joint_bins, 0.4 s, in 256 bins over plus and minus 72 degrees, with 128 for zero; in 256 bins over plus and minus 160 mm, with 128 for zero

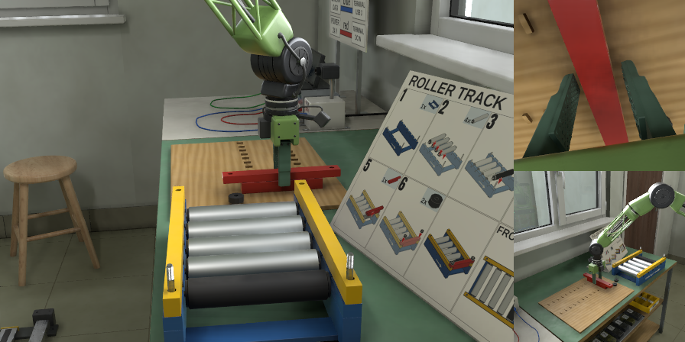R joints -16 62 76 0 42 36, 997 267 29, 0 0 -100, -35 -94 0, 45. Torso joints 699. Base. Camera 427 -699 434, 44 84 -32, 88 -47 -2

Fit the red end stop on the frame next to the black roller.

128 128 128 128 128 128 13 128 128 128 128
